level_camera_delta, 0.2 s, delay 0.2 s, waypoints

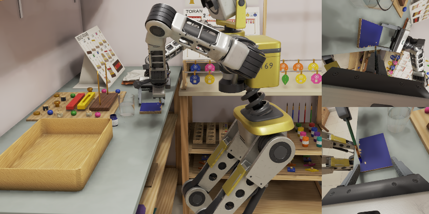R -63 574 1850, -3 67 -74, -100 0 3, 89. L -24 501 1733, 0 63 78, 2 -78 63, 5. Base. Camera 591, -1 31 95, 100 4 0

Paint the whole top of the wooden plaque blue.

R500499500500500500490 L500502486497501499495 B500500500
